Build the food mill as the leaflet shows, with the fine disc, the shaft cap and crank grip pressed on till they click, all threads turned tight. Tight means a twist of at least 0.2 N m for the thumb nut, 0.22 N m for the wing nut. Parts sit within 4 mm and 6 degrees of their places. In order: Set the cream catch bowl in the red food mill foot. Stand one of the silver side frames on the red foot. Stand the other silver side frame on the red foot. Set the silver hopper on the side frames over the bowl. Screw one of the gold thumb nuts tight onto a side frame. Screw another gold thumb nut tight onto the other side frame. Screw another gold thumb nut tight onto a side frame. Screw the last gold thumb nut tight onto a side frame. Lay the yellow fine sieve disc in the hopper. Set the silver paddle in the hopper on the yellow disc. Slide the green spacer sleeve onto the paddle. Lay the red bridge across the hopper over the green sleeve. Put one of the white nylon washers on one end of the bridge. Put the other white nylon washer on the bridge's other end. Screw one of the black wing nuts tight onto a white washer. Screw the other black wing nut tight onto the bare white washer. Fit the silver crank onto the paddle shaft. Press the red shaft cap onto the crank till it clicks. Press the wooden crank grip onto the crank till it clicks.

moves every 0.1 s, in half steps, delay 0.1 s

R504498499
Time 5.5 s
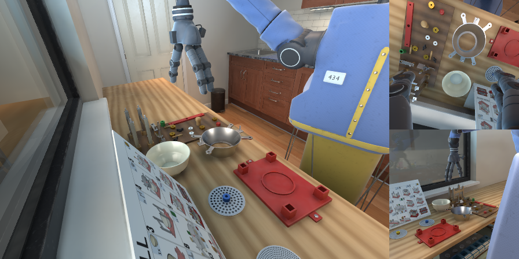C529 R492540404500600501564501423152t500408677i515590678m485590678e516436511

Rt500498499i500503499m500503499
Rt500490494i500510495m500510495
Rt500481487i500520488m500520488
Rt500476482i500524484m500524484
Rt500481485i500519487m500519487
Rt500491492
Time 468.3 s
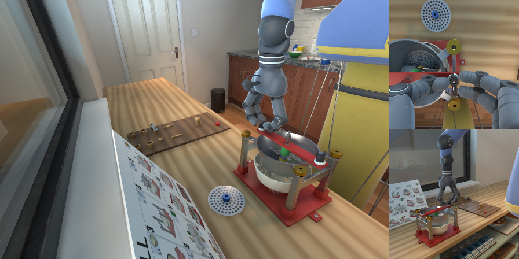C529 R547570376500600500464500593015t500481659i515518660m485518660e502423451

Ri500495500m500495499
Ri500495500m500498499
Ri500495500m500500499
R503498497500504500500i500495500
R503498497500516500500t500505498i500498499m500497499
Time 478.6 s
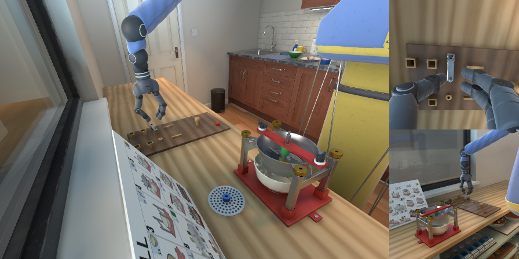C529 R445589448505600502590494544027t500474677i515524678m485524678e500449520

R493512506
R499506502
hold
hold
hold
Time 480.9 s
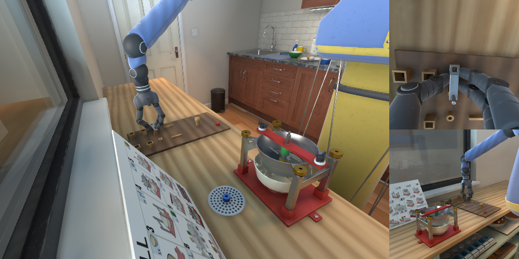C529 R442603450505600502589495545013t500482676i515517678m485517678e499457517

R504458499t500518492i500485494m500485494
R507448496
R516448490e500472500
R539448472502498500500
R564448456502494500500
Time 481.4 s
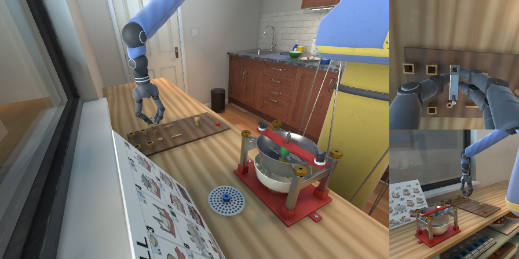C529 R444593449504600502589495545012t500482676i515517678m485517678e500452520

R585448443500484500500
R596446436500476500500
R601448431500466498500e496470476
R602450428500460498500
R602454428500456498500
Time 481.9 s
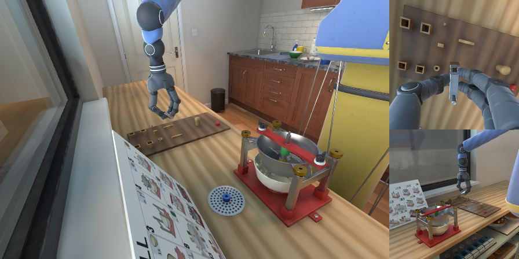C529 R466580433503600503578496562012t500482676i515517678m485517678e500444519

R604456428500456498500
R602458428500456498500e492474450
R604458428500456498500e492472442
R605458430500454498500e494472440
R605460430500456498500e495476435
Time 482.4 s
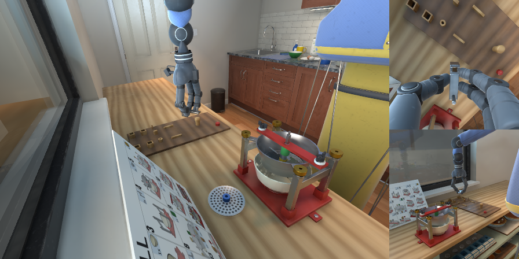C529 R492569414502600503549496587012t500482676i515517678m485517678e498436508

R604460428500456500500e495472429
R602462428500456500500
R604462428501454498500
R604464428501456498500
R604466428500456498500e507476408
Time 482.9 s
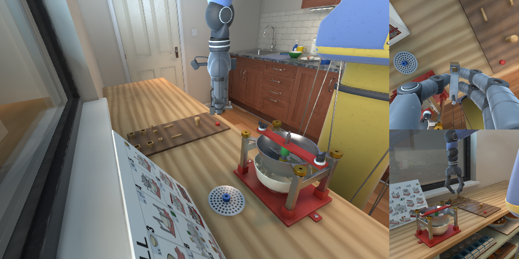C529 R518560395500600504510496599012t500482676i515517678m485517678e498428488

R606466427500456498500e512470403
R604468428501456498500
R606470426501458498500
R606474427502464500500
R604478428500472500500e528484395
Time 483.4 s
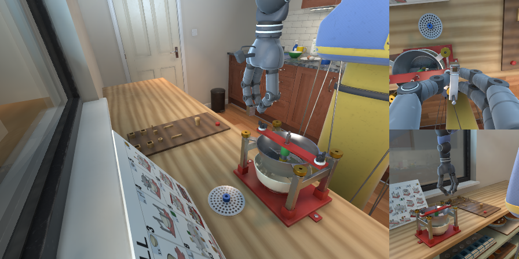C529 R545552376499600505471495596012t500482676i515517678m485517678e501421460

R601486431500482498500e530490400
R589492440500490498500
R564506456
R541516474
R520512489
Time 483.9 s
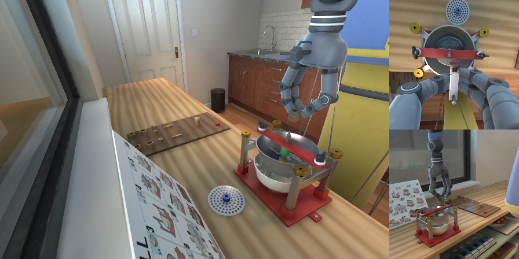C529 R566551361499600505460494591012t500482676i515517678m485517678e509419434

hold
hold
R504498499
hold
hold
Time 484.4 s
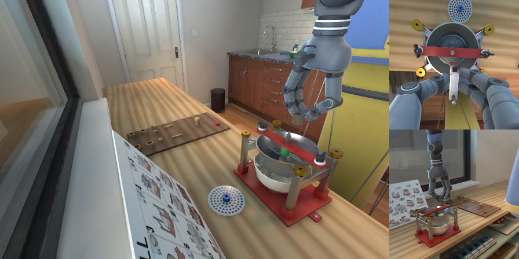C529 R567552360499600505460495591012t500482676i515517678m485517678e509421432

hold
R502500500
hold
R504498499
hold
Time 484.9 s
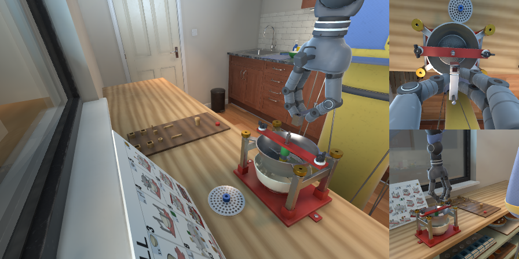C529 R567553360499600505460495591012t500482676i515517678m485517678e509421432

hold
R489498490500506502500
R475500483500510502500
R475506481500510500500
R482510486500508500500
hold
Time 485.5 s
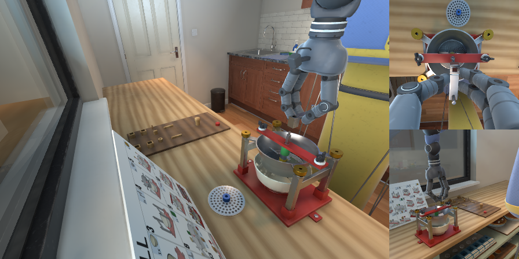C529 R563553358499600505465495593012t500482676i515517678m485517678e509422432

hold
hold
hold
hold
hold
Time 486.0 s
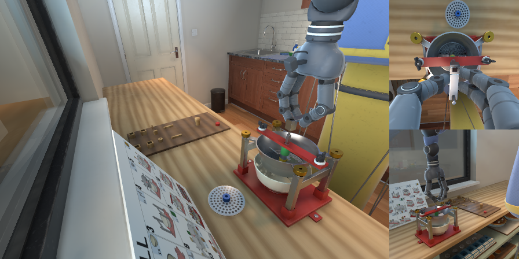C529 R562554357499600505466495594012t500482676i515517678m485517678e509423431

R502500500
R502502500
R502504500498500500500
R504504499
R504504499
R504504499
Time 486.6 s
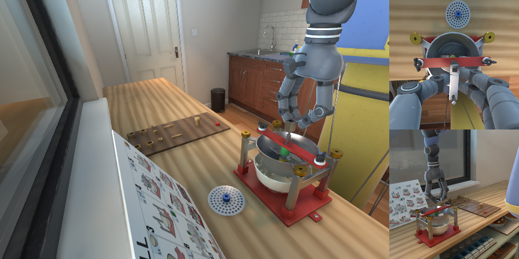C529 R562555357499600504466495594012t500482676i515517678m485517678e509424432

R504504499
R504506499
R504508499
R504510499
R502510500
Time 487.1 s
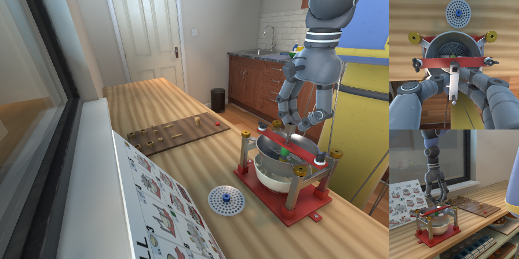C529 R562558357499600505466495594012t500482676i515517678m485517678e508425431

R502510500
R504508499
R504508499
R504510499
R504510499
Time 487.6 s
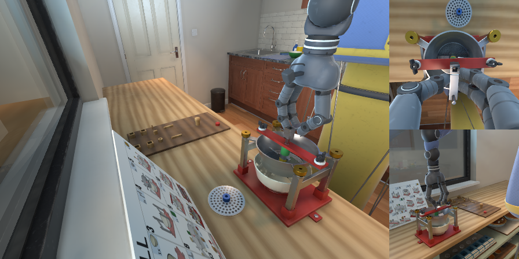C529 R562561357499600505466495594012t500482676i515517678m485517678e508428431

R504510499e501504496
R502508500e503502495
R502508500e500510498
R502506500
R502504500
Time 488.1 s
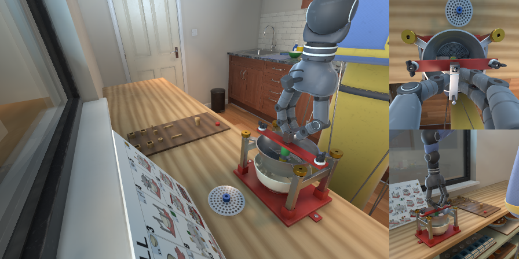C529 R562564357499600505466495594012t500482676i515517678m485517678e508429429

R502502500
R504502499
hold
hold
hold
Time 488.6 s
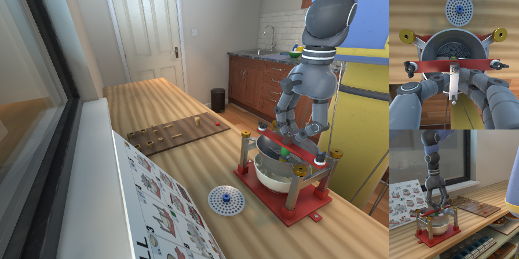C529 R562565357499600505466495594012t500482676i515517678m485517678e508430429

hold
hold
R502496501
hold
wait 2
R502498501500492500500
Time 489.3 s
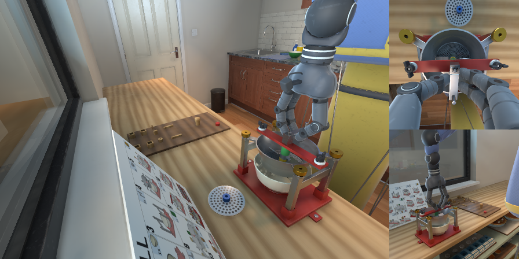C529 R562565357499600504466495594012t500482676i515517678m485517678e508430430

R503498503500484500500
R501496504500480502500
R500496502500482502500
R502498501500488500500
hold
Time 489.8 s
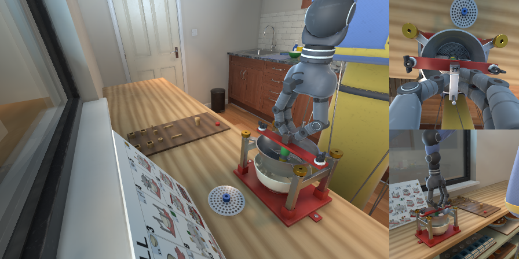C529 R561565358498600504454495589012t500482676i515517678m485517678e508429430

R504498499500506500500
R505496497500514500500
R505496497500512500500
R503498497
hold
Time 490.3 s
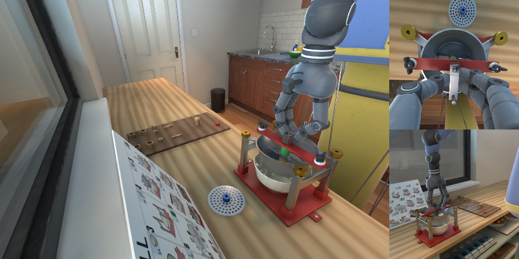C529 R562565357499600504459495591012t500482676i515517678m485517678e508430430

hold
Rt500513494i500488495m500489496
R502496500t500504499i500496499m500496499
R502494500t500499500i500501500m500501500
R504490499t500498500i500502500m500502500
R504474499t500498500i500503500m500503500
R502456501t500501500i500500499m500500499
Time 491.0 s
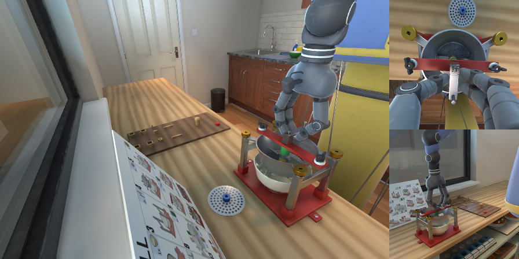C529 R562564357499600504459495591016t500480677i515518678m485519678e508429430

R501438506t500496500i500505500m500504500e503456520
R497434515t500494500i500507500m500506500
R486450538t500494500m500506501
R473474568t500496500
R463502593m500502500
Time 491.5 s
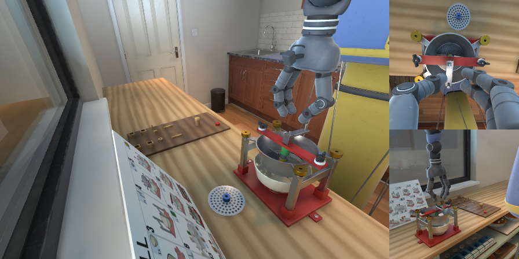C529 R560551361498600504459496591028t500474677i515525678m485524678e508419437

R456520607e465514613
R456532609500500500500e470520614
R458538607e471524620
R459544606498502500500e477536621
R459546606e480540630
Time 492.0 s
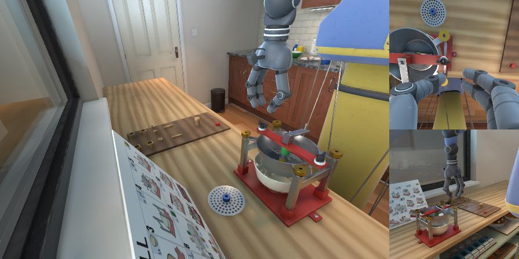C529 R549557388499600503459497591031t500472677i515526678m485526678e500422465

R459550604500500500500e485542629
R459552602500500498500e494544629
R459554602498500500500e501544627
R460554602498500500500e508544630
R460556600e514546628
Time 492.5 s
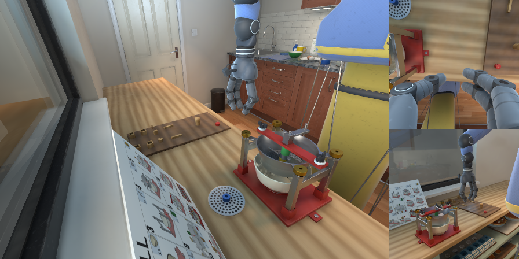C529 R537571415500600501460499592031t500472677i515526678m485526678e497433498

R460558598e519548625
R460562598498500500500e527546623
R463562593e532550618
R467560584e535564613
R472558572
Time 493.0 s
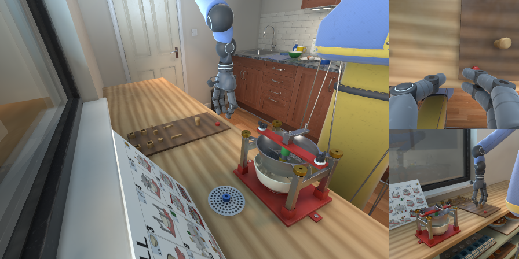C529 R526587441500600500460500592031t500472677i515526678m485526678e503444529

R481548552e529554571
R489536531
R497518513e514536534
R499504502e507518523
hold
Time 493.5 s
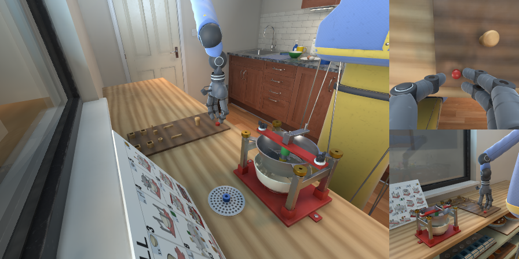C529 R521598454500600500460500592031t500472677i515526678m485526678e509457544

hold
hold
hold
R504508501e506520515
R507520503500500500500e510538516
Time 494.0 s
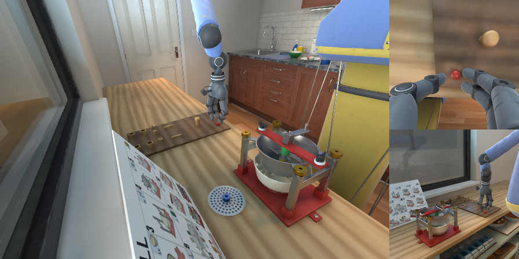C529 R521599454500600500460500592031t500472677i515526678m485526678e509458545

R507526504
R502522501t500504500i500496500m500496500
R502512500t500505500i500495500
R501504498t500505500i500495500m500496500
Rt500505500i500495500m500496500
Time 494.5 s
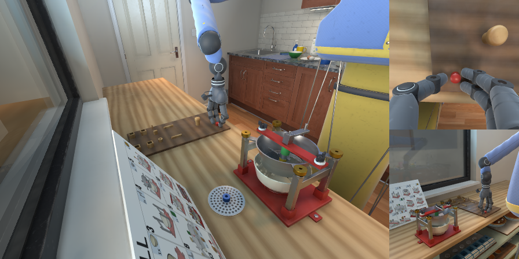C529 R522605455500600500460500592024t500476677i515523678m485523678e510464546

Rt500505500i500495500m500496500
Rt500505500i500495500m500496500
Rt500505500i500495500m500495500
Rt500501500i500499500
Rt500499500m500495500
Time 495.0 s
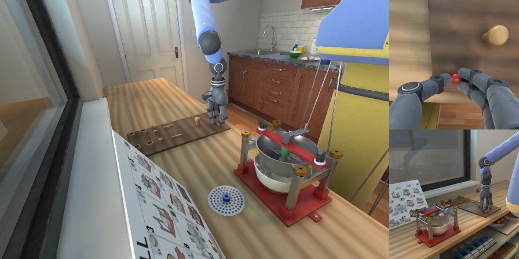C529 R522605455500600500460500592012t500482677i515517679m485517678e510464546

R504498499t500504499i500497499m500499500
Rt500509497i500493498m500497498
R504494499t500511496m500496498
R504476499i500492498m500494498
R506454492t500508497i500492497
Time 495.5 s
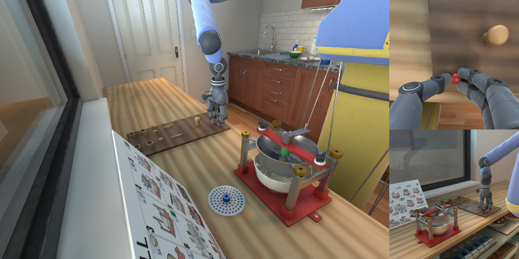C529 R522604455500600500460500592010t500484676i515517678m485517678e510464546

R514430472m500494498
R525416449t500509497e482464467
R533414424t500510496i500491497m500493497e469462438
R540418410502498500500t500511496m500492497
R547426403t500512495i500490496
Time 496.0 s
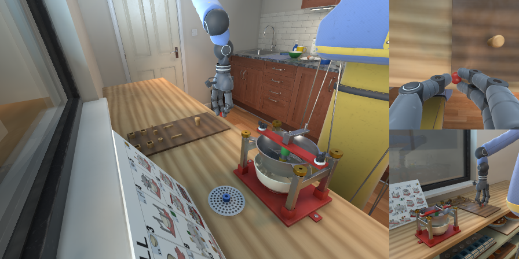C529 R527586443500600499460500592010t500484677i515516678m485516678e507456540

R546430401500498500500e467466395
R548436398e470462390
R549438396500498500500e474464383
R551442395e480470381
R551446393500498498500e487468384
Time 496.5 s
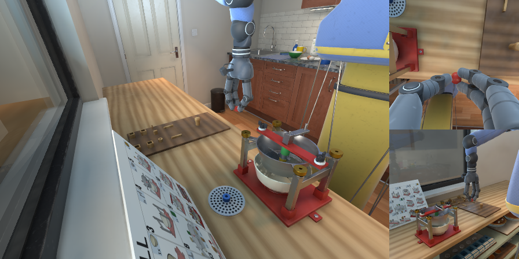C529 R538569416499600500458500591009t500484676i515516678m485516678e498447510

R551448393e494468380
R550452391500498500500e498472379
R550454391500498500500e505472382
R552458389
R552462391500498500500e517468383
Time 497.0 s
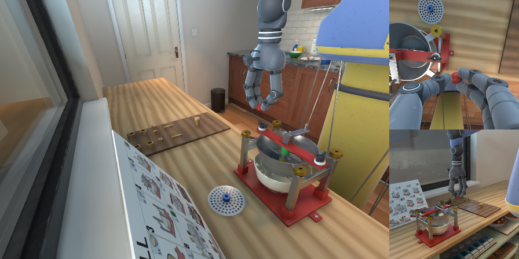C529 R550556388500600500457500590009t500484676i515516678m485516678e496438475

R551468393e529440380
R549478396e541418379
R545490405e539440396
R533504431e525484430
R521516458e508516463
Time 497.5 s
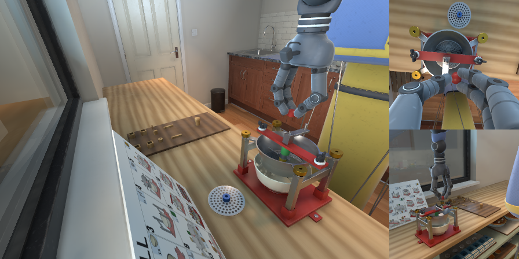C529 R562551361500600500456499590009t500484676i515516678m485516678e505423442

R508516484e499518488
hold
hold
hold
hold
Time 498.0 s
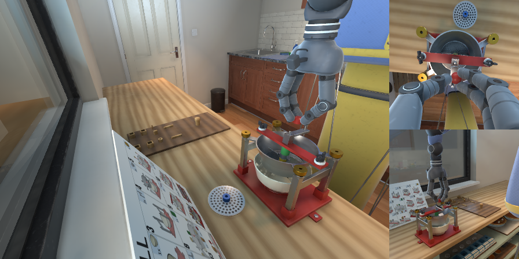C529 R563554358500600500456500590009t500484676i515516678m485516678e507425436

hold
R504498499
R504498499
hold
hold
R485500489498500500500
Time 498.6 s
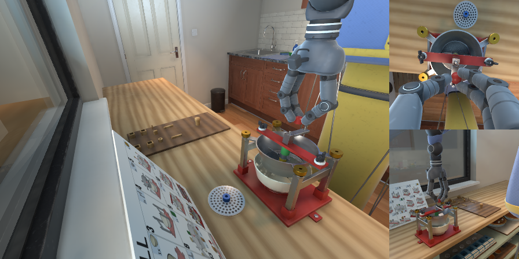C529 R564554358500600500456500590009t500484676i515516678m485516678e507425436

R471502480496498501500
R469510481496500501500
R481514488
R492510494498500500500
hold
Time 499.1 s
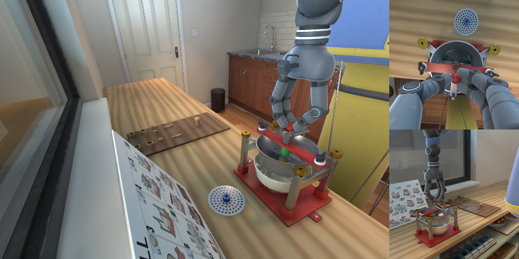C529 R557556354500600498456502590009t500484676i515516678m485516678e506427438

R506498501
hold
hold
hold
R502500500
R504502499
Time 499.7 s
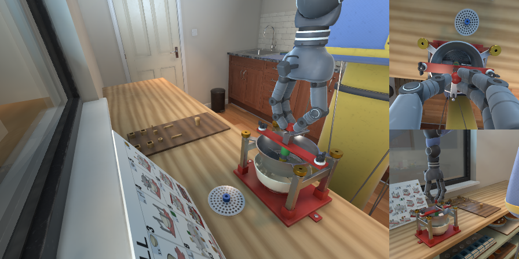C529 R558557354500600497456503590009t500484676i515516678m485516678e505427438

R504504499
R504504499
R504504499
R504504499
R504504499
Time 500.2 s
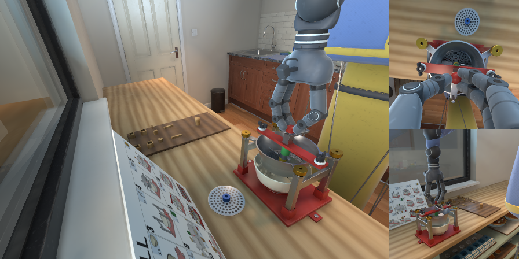C529 R558558354500600497456502590009t500484676i515516678m485516678e505428438

R502504500
R502502500
R504502499
R504502499
hold
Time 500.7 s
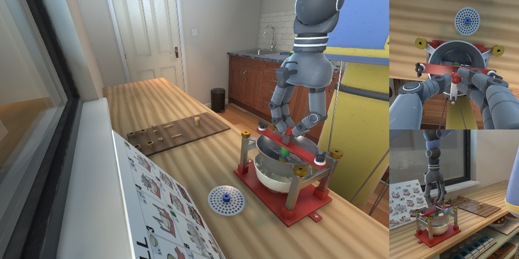C529 R558560354500600497456502590009t500484676i515516678m485516678e505429438

hold
Rt500514494i500489496m500490496
Rt500522489i500482493m500483493
R504500499t500526487i500479491m500480491
R504502499t500526487
R504504499i500479491
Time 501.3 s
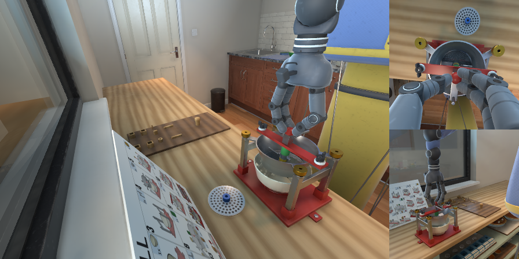C529 R558560354500600497456503590007t500485676i515515678m485515677e505430438

R502506500
R502508500
R504510499
R504512499
R504514499
R504516499
R504496499
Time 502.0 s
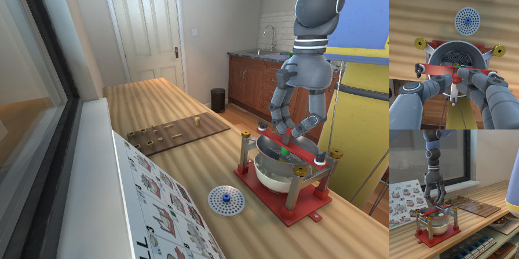C529 R557560354499600497456502590007t500485676i515515678m485515677e505430437

hold
hold
hold
hold
hold
hold
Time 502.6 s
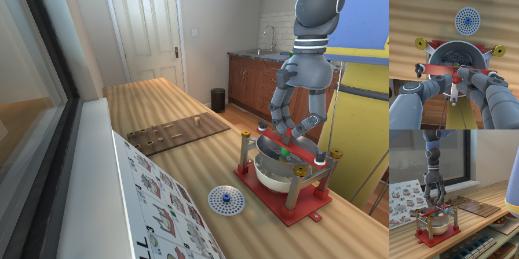C529 R558560354500600497456502590007t500485676i515515678m485515677e505430437

hold
R502496501
R502494501
R504492499
R504492499
R504498499
hold
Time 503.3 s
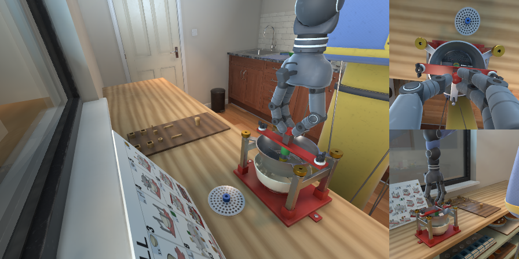C529 R557560354500600497456503590007t500485676i515515678m485515677e505430438

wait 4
Rt500524488i500480491m500482492
R504496499t500512495i500490496m500491497
R504494499t500499500i500500501m500500501
Rt500499500i500502500m500501500
R502490500i500500499m500500499
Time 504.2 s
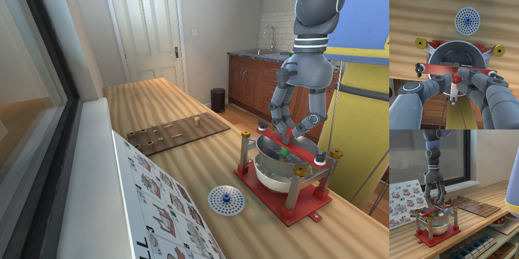C529 R558560354500600497456503590009t500484676i515516678m485516678e505430438

R502474500t500500499i500501499m500501499
R501458504t500498499i500503499m500503499
R491458521t500487500i500512500m500513500
R478468544t500487501i500512501m500512501
R459484571t500490501
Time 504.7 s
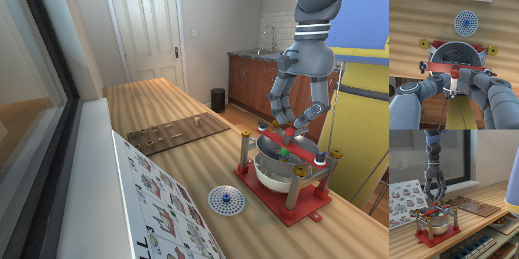C529 R557553356500600497456503590019t500479676i515521677m485521677e505426441

R447500595e474498609
R440514609502500500500t500498500e474506623
R438520609m500501500e479512626
R439526607
R439528607
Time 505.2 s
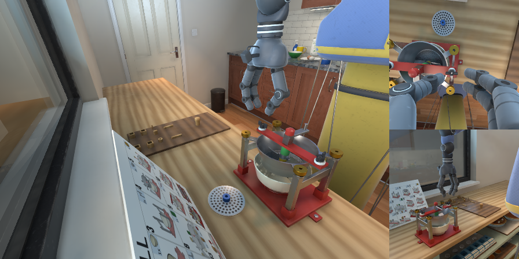C529 R543554380500600497456503590037t500469677i515529678m485529678e499425469

R441530607
R439532607502500501500e501526625
R441536607e508520619
R441538605502500500500
R441540605
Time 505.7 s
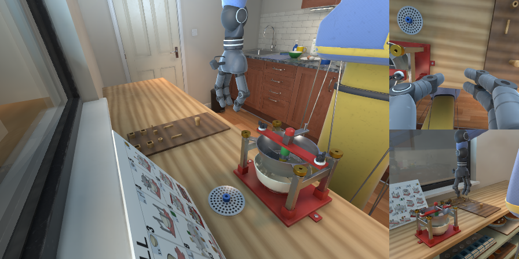C529 R526563408500600498456502590038t500469676i515529678m485529678e498431502

R439540605502500501500
R439544607e526530603
R442546602502500501500e529528596
R444550600e531530595
R445554597e533542589
